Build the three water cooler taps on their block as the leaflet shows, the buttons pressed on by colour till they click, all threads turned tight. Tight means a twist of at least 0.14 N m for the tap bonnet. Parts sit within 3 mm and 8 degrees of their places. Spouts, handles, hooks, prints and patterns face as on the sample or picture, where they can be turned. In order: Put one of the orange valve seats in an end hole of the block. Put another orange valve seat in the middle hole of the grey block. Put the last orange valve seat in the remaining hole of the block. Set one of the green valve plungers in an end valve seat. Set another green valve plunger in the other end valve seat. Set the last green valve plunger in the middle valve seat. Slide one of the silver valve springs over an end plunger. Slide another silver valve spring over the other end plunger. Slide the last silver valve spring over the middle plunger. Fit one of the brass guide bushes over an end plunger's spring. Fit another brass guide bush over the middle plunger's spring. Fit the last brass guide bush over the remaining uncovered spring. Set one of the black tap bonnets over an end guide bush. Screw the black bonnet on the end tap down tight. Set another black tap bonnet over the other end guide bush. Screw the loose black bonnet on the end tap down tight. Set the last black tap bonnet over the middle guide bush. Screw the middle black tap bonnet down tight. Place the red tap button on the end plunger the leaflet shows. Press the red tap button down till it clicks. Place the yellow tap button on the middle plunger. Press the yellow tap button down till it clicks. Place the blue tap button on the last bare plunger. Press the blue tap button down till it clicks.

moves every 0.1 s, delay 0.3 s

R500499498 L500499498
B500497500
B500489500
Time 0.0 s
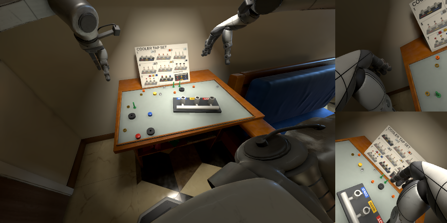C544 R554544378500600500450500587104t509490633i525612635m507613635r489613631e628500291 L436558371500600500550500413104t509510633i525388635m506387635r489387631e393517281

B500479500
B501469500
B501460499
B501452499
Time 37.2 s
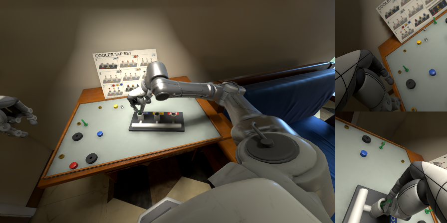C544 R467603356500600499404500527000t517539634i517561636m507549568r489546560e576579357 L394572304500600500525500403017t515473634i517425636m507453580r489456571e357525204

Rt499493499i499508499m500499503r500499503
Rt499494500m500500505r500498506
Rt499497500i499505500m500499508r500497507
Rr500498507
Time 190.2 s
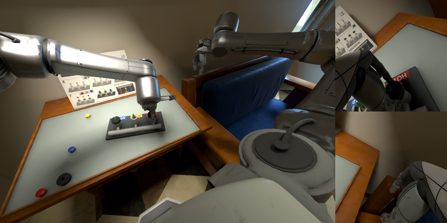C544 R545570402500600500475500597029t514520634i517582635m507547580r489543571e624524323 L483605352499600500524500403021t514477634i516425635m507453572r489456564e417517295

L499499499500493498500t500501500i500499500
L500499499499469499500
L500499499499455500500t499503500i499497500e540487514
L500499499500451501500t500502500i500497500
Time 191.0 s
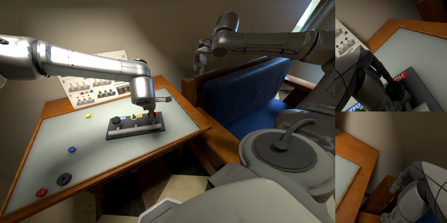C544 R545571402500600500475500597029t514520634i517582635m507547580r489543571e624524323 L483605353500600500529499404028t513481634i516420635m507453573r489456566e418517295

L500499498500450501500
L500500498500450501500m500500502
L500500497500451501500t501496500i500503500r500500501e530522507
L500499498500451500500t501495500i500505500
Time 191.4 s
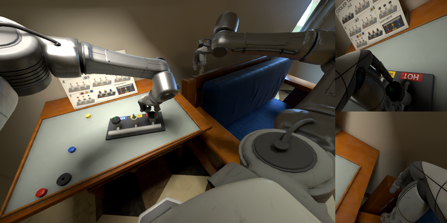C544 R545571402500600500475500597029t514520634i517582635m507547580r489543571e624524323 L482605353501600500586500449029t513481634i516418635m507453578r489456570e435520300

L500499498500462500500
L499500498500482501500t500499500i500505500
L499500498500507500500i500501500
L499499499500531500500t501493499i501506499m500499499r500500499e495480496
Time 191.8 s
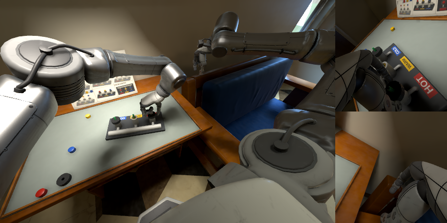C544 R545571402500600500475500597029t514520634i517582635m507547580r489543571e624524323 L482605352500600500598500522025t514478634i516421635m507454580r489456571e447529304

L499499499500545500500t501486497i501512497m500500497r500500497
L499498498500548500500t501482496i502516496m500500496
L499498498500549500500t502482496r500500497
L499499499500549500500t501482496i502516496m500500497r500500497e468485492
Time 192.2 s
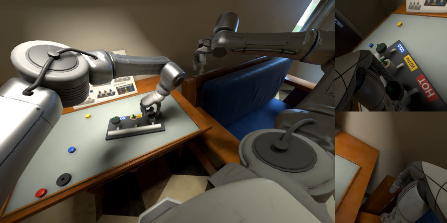C544 R545571402500600500475500597029t514520634i517582635m507547580r489543571e624524323 L482605352500600500599500516023t514478634i516423635m507453580r489456571e447528303

L499498499500549499500t502482496m500500497r500500497
L499498499500549499500t502482496m500500497r500500497
L499499499501549499500t501482496m500500497r500499497
L499499499501549499500t502482496m500500497r500499497
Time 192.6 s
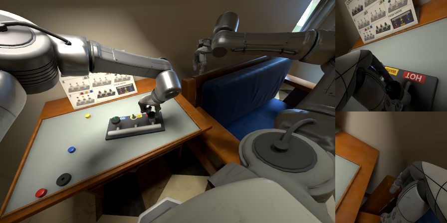C544 R545571402500600500475500597029t514520634i517582635m507547580r489543571e623524323 L482606352499600500584500446021t514477634i517425635m507453575r489456567e436518300

L499498499500549499500t501491499i501508499m500500499r500500499
L499499499500548499500t500501500i500501500m500500502r500501502
L499498499501537499500i500499500
L498498500501518499500t500501500
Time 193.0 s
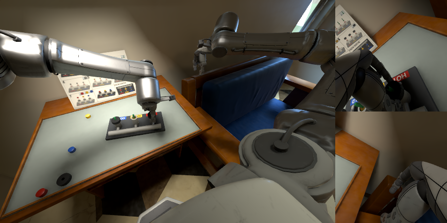C544 R545571402500600500475500597029t514520634i517582635m507547580r489543571e624524323 L483606353500600500525500403021t514476634i516425635m507453571r489455563e418516295

L499499500t500501500
L500499499500501499500t500501500i500499500
Lt499503500i500497500
Li500498500
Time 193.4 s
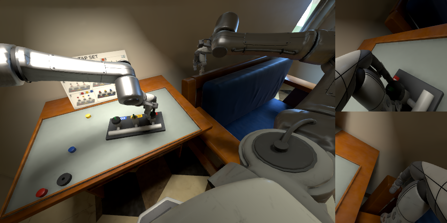C544 R545571402500600500475500597029t514520634i517582635m507547580r489543571e624524323 L483605352499600500474500404024t514478634i516422635m507453573r489456565e406520290

L499499499500488500500t500501500i500498500m500500501r500500501
L500499499500469500500i500498500m500500504r500500503
L501499499500456500500m500500505r500500504
L500499498500451501500m500500505r500500504e546491515
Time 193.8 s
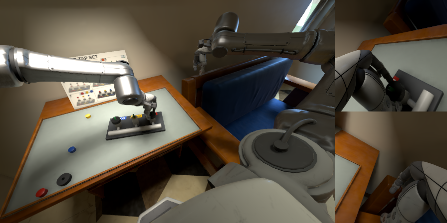C544 R545571402500600500475500597029t514520634i517582635m507547580r489543571e624524323 L483605353500600500472500404028t513481634i516420635m507453573r489456565e405520290

L499499499500450501500i500499500r500500503
L499499499501450501500
L499499498500451502500r500500501
L500499498500451502500
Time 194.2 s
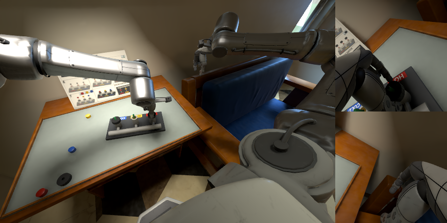C544 R545571402500600500475500597029t514520634i517582635m507547580r489543571e624524323 L483606353501600499529499404029t513481634i516419635m507453578r489457569e419516295

L500499498500451501500
L500499497500451501500
L500500497500451501500t501497500i500503500
L500500498500451500500t501495500i500505500
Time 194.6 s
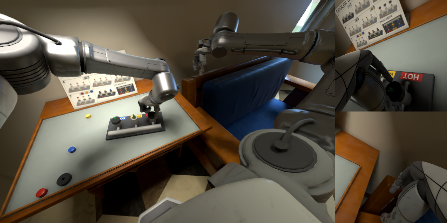C544 R545571402500600500475500597029t514520634i517582635m507547580r489543571e624524323 L482605353500600500586500450029t513481634i516418635m507453580r489457571e436519300

L500499498500463500500e516528506
L499499498500483500500t500499500i500504500
L499500498500507500500t500501500i500505500
L499499499500531500500t500496499i500504499e494480496
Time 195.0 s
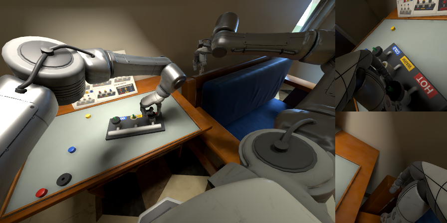C544 R545571402500600500475500597029t514520634i517582635m507547580r489543571e624524323 L482605352500600500597500522026t514479634i516420635m507453580r489457571e447529304

L500499499500545500500t501488498i501508498m500500498r500500498
L500499499500548500500t501482496i502514496m500500496r500500497
L499499499500548500500t501482496i502515496r500500497
L499498499501549500500t501483496i502516496m500500497r500500497
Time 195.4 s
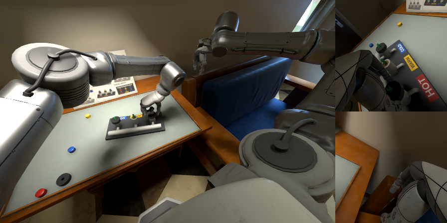C544 R545570402500600500475500597029t514520634i517582635m507547580r489543571e624524323 L482605352500600500599500516024t514479634i516424635m507453580r489457571e447529303

L499498499501549499500t501483497i502515497m500500497r500500497
L499498499500548499500t501483497m500500497r500500497
L499499499500548500500t501482497m500500497r500499497
L500499499500548500500t501482496m500500497r500499497
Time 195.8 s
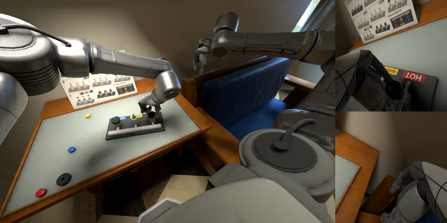C544 R545570402500600500475500597029t514520634i517582635m507547580r489543571e623524323 L482606352499600500584500445021t514477634i516425635m507453576r489456568e436518300

L500499499500548499500t501491498i501508498m500500499r500500499
L499499499500548498500t500501500i500501500m500500502r500501502
L499499500500538498500i500500499
L499499500501518498500t500501500i501500500
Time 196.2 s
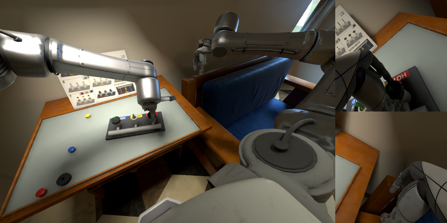C544 R545570402500600500475500597029t514520634i517582635m507547580r489543571e624524323 L483606352499600500525500403021t514476634i516424635m507453572r489456564e419515295

L499499500500493499500t500501500i501500500
L500499499499469500500t500501500i500499500e526489509
L500499499500455500500t499503500i499497500
L499499499501450500500
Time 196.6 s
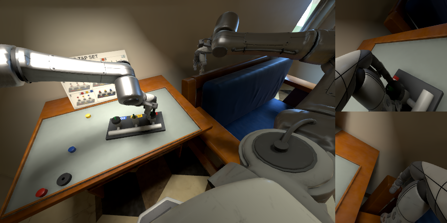C544 R545570402500600500475500597029t514520634i517582635m507547580r489543571e624524323 L483606352500600500473500404024t514478634i516423635m507453573r489457565e406520290

L499499499500450500500t500502500i500497500m500500501r500500501
L499499499500450501500m500500504r500500503
L499499499500450501500m500500505r500500504
L500499498500450501500r500500504
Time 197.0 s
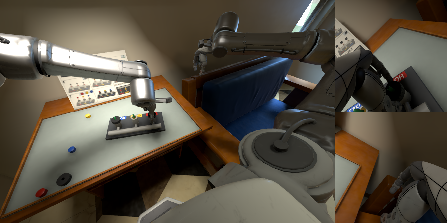C544 R545571402500600500475500597029t514520634i517582635m507547580r489543571e624524323 L483606353501600500529500404028t513481634i516420635m507453574r489457566e419516295

L500500498500450501500t500499500m499500503
L500500498500450501500r500500502
L499500497499450501500t501496500i500503500
L500499498500451500500t501495500i500504500
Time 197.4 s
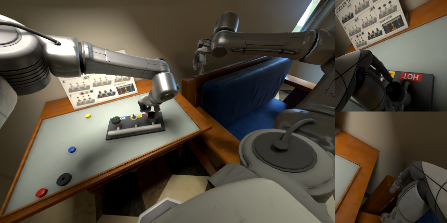C544 R545571402500600500475500597029t514520634i517582635m507547580r489543571e624524323 L482605353501600500586500449029t513481634i517418635m507453578r489457569e436519300

L500499498500463500500t501495500
L499499498500483500500t500501500i500504500
L499500498500507500500i500504500
L499500499500531500500
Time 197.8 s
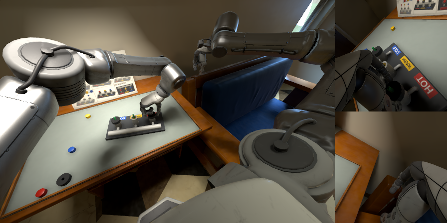C544 R545571402500600500475500597029t514520634i517582635m507547580r489543571e624524323 L482605352500600500598500522026t514479634i517420635m506453580r489457571e447530304

L500499499500544500500t500497500i500501500
L500498499500548500500t501489499i501507499m500500498r500500498
L500499499500549500500t501483497i501514497m500500496r500500497
L499499499501549500500t501482496i501516496r500500497
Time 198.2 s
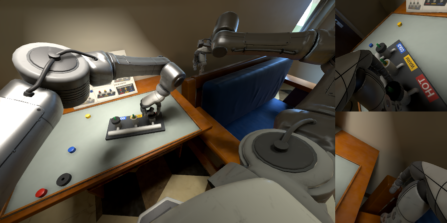C544 R545571402500600500475500597029t514520634i517582635m507547580r489543571e624524323 L482606352500600500599500516025t514480634i517423635m506453580r489457571e446529304

L499499499501548499500t502481496i502517496m500500497r500500497
L499499499500548499500t501481496m500500497r500500497
L499499499500549500500t501482496m500500497r500500497
L499499499500548500500t501481496m500500497r500500497
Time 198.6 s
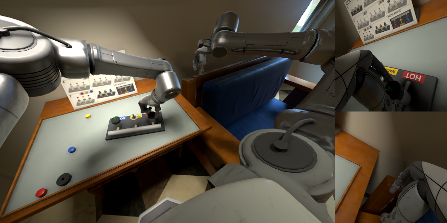C544 R545571402500600500475500597029t514520634i517582635m507547580r489543571e623524323 L482606353499600500584500445022t514477634i516425635m506453576r489457569e435519300

L499499499500548499500t501491498i501508498m500500499r500500499e457505486
L499499499500548498500t500501500i499500500m500500502r500500502
L499499499500538499500i500499500
L498499500501518499500t500501500
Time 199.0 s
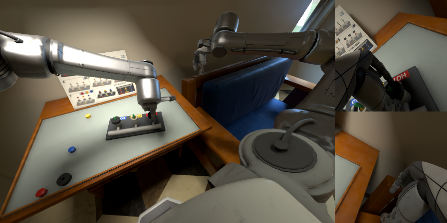C544 R545571402500600500475500597029t514520634i517582635m507547580r489543571e624524323 L483606353499600500525500403021t514477634i517425635m506453573r489457565e419516295

L499499500500493499500t500501500i501500500
L500499499499469499500t500501500i500499500
L500499499500455499500t499504500i500496500
L499499499501451500500t500503500
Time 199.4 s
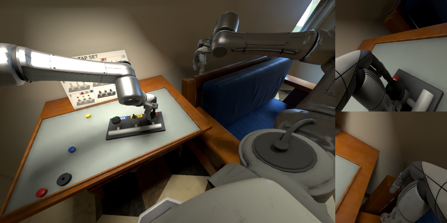C544 R545570402500600500475500597029t514520634i517582635m507547580r489543571e624524323 L483606353499600501473500404024t514479634i517423635m506453575r489457567e406519290

L499499499500450501500m500500501r500500501
L499499498500450501500t500499500i499499500m500500503r500500502
L499500498500450501500i499499500m500500504r500500503
L499499498500450501500m500500504r500500503
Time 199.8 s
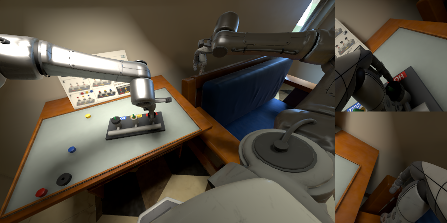C544 R545571402500600500475500597029t514520634i517582635m507547580r489543571e624524323 L483606353501600500529500404029t513482634i517420636m506453575r489457567e418516295

L500499498500450501500
L500500498500450501500
L500500498500451501500t501496500i500504500r500500501e531524508
L500499498500451500500t501495500i500505500
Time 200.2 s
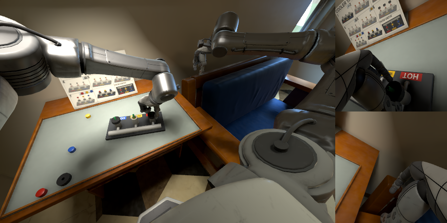C544 R545571402500600500475500597029t514520634i517582635m507547580r489543571e624524323 L482606352501600500586500449029t513481634i516418636m506453579r489457570e435520300

L500499498500462500500t501495500i500505500e516528506
L499500498499482500500t500500499i500505500
Lt500499500i500501500
Lt501492499i501507499m500499499r500500499
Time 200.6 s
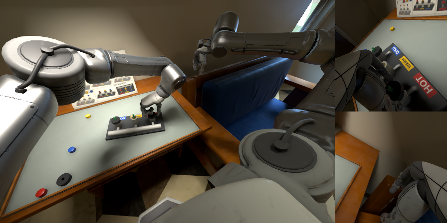C544 R545571402500600500475500597029t514520634i517582635m507547580r489543571e623524323 L482606352500600501598500522025t514478634i516421636m507454580r489457571e447529304

Lt501485497i501513497m500500497r500500497
Lt502481496i502517496m500500496
L499499499500503500500t501482496r500500497
L499499499501521500500t502482496i502517496m500500497r500500497e498486498
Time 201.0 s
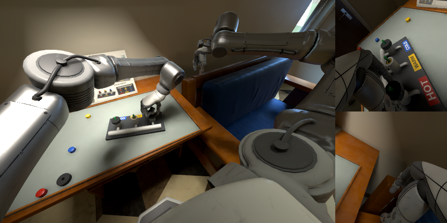C544 R545571402500600500475500597029t514520634i517582635m507547580r489543571e624524323 L482606352500600500593500537023t514478634i517423636m507453579r489457571e448533304

L499499499501539500500t501482496m500500497r500500497e492471494
L499499499500547500500t502482496m500500497r500500497
L499499499500549500500t502482496m500500497r500499497
L499499499500548500500t502482496m500500497r500499497e470485493
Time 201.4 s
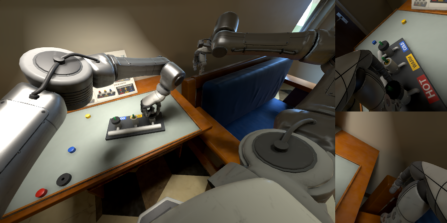C544 R545571402500600500475500597029t514520634i517582635m507547580r489543571e624524323 L482606352500600500597500524021t514476634i517424635m507453575r489457567e447530304

L499499499500549500500t502482496m500500497r500499497
L499500499500549499500t502482496m500499497
L499499499500548499500t502482496r500499498
L500499499500548499500t502482496
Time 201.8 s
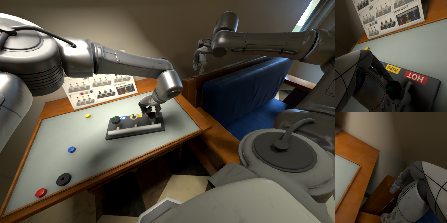C544 R545571402500600500475500597029t514520634i517582635m507547580r489543571e623524323 L482606352499600500589500454021t514476634i517424635m507453571r489456563e438519301

L500500499500549499500t501486497i501512497m500499499
L499500499500549499500t500495499i500504499m501500500
L499499499501545499500t500501500i500499500m500501501r500501501
L499499500501528498500m500501501
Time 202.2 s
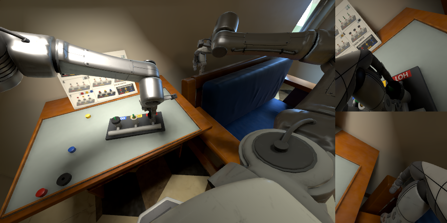C544 R545571402500600500475500597029t514520634i517582635m507547580r489543571e624524323 L483606353499600499534500406022t514476634i517424635m507452568r489455561e421516296

L499499500500506498500t500501500
L500499499500480499500t500501500i500499500
L500499499500461500500t499503500i500497500e534487511
L500499499500452500500t499504500i500496500
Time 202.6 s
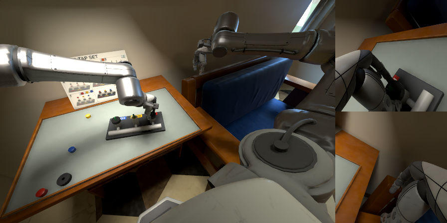C544 R545571402500600500475500597029t514520634i517582635m507547580r489543571e624524323 L483606353499600500474500404024t514478634i517423635m507453569r489455561e406520290

L500499499500451500500
L499499499500451501500t500501500m500500505r500501505
L499499499500450501500t500499500m500500507r500501506
L499499498500450501500m500501508r500501506
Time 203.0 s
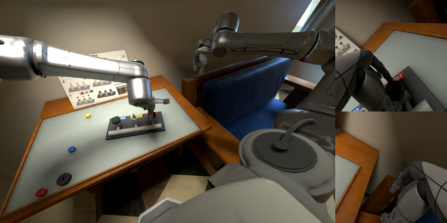C544 R545570402500600500475500597029t514520634i517582635m507547580r489543571e624524323 L483606353501600500521500402028t513481634i517420636m507453569r489456562e417516294

L500500498500450501500m500500506r500500505
L500500498500450501500m500500504
L500499497500451501500t500498500i499502500r500500503
L500499497500451501500t501495500i500505500m500500501
